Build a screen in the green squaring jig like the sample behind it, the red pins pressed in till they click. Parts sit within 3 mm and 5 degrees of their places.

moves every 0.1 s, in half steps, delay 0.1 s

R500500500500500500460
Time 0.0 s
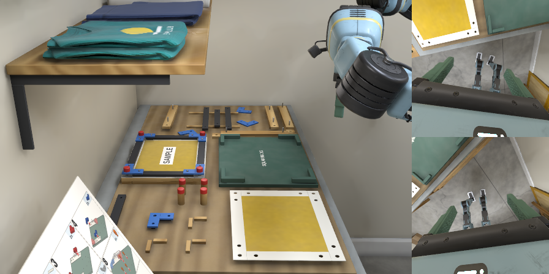C522 R622589601500600500545500589110e676547653 L588596525500600499545500589110e575557451

R494508509500504500460
R480522522500508500460
R462540542500522500460
R445558564500540500469
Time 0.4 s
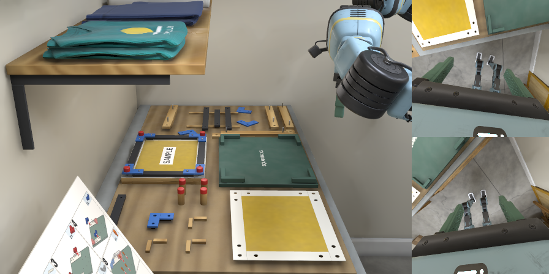C522 R617594606501600500553500585063e675550654 L588596525500600500545500589110e575557451

R434572576500550500500e492532510
R431578581500552502500
R429578583500554502500
R429578583500556502500
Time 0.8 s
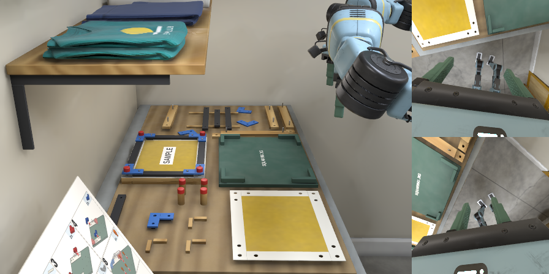C522 R603610623501600500581500558046e672558655 L588596525500600499545500589110e575558451

R429578583500556502500
R427578582500554502500e461536487
R427578582500554502500e451534479
R429580582502554502500
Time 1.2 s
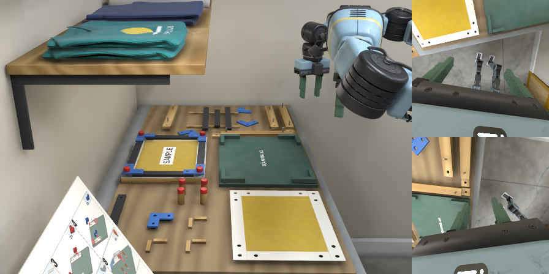C522 R590625639500600500597500526046e666564654 L588596525500600499545500589110e575557451

R440578569502544500500
R456572547500528502500
R474558525500514502500
R490536510500506502500
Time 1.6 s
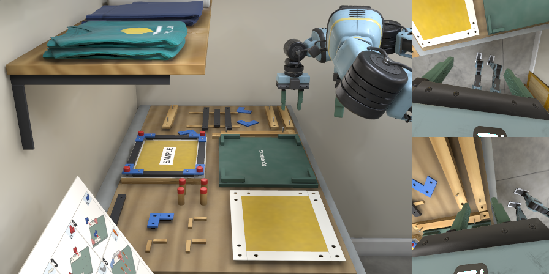C522 R578643653501600500600499497046e654576647 L588596525500600499545500589110e575558451

R496516501
hold
R500500500
hold
R500500500
R500510500
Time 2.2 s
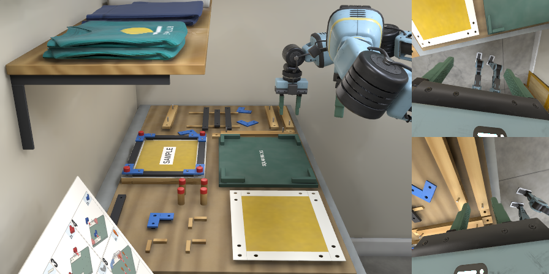C522 R578645653500600500600500496046e654577647 L588596525500600499545500589110e575558451

R500528502
R501544504
R501552504
R500546502
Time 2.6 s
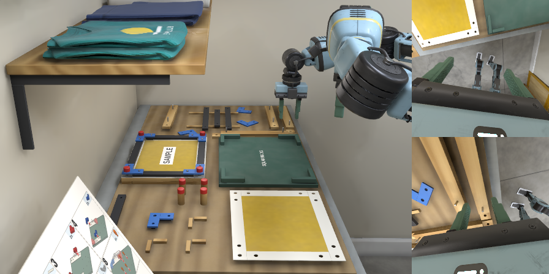C522 R578650653500600500600500496046e653580647 L588596525500600499545500589110e575558451

R500532500
R500516500
R500508500
hold
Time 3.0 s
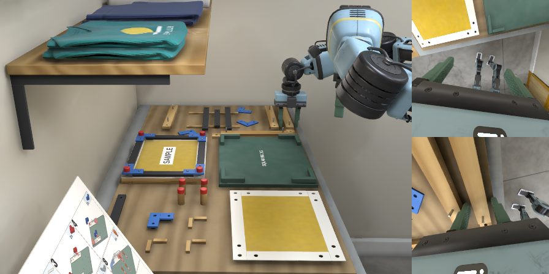C522 R578658654500600500600500496046e652584646 L588596525500600499545500589110e575558451

hold
R500498500500500500460
R500498500500500500460
R500500500500500500460
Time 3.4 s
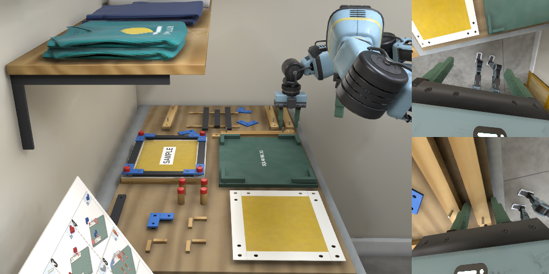C522 R578658654500600500600500496038e652584646 L588596525500600499545500589110e575558451

R500500500500500500469
hold
R500486500
R500464500
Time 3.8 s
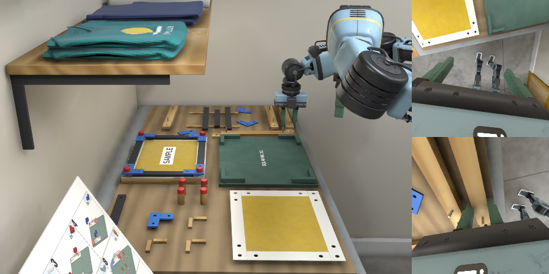C522 R578657654500600500600500496029e653584647 L588596525500600499545500589110e575558451

R499428496
R500396490
R498402460
R498438417e494454491
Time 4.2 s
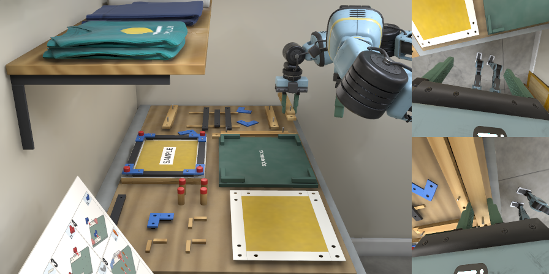C522 R578638650499600500600501496029e654574648 L588596525500600499545500589110e575558451

R497472405
R499488425
R499498455
hold
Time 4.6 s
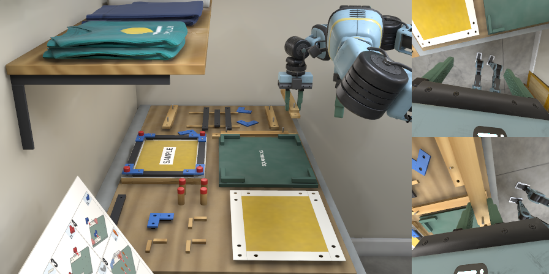C522 R577635634500600501600500496029e653570646 L588596525500600500545500589110e575558451

R500500498
hold
hold
R500500500 B501499502
B503496509
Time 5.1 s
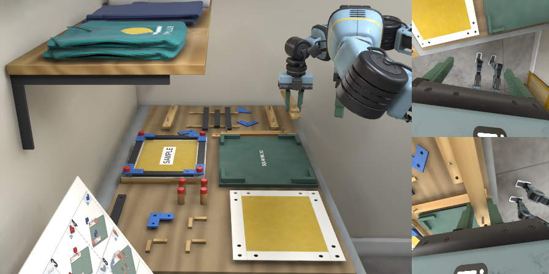C522 R577635633500600500600500496029e653570645 L588596525500600499545500589110e575558451

B505491517
B508486526
B511483534
B514479542
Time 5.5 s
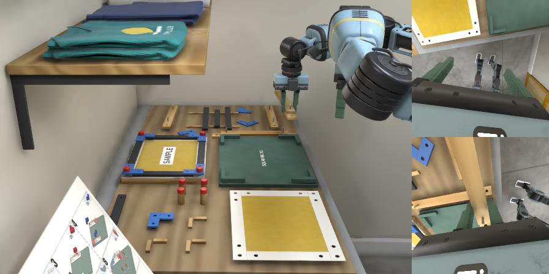C522 R572635631500600500600500501029e646570647 L587596524500600500541500591110e578558449

B517476548
B519473554
B520470560
B522468565
